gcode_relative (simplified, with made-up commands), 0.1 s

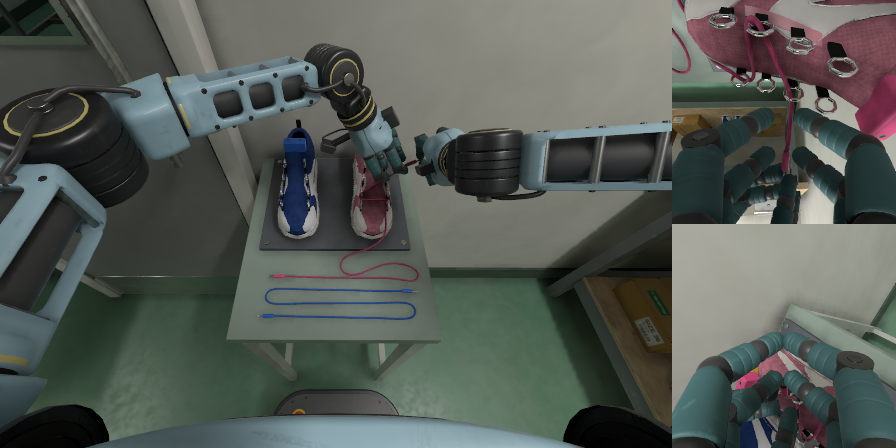R 548 -181 1000, 76 -4 -65, -61 -37 -70, 0, tips 19 -7 131, 19 6 130, -19 7 131, -19 -9 131. L 548 -111 975, 5 -53 -85, 100 2 5, 14, tips 19 15 131, 19 -15 131, -19 -15 131, -19 15 131. Base. Head 0 55. Camera 142 -1 1370, 56 0 -83, 0 -100 0

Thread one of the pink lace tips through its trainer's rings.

T1 G91 G1 X-0.1 Y-0.4 Z0.0
T2 G91 G1 X-0.1 Y-2.3 Z-0.4 A0.0 B0.3 C-0.1 S14.4
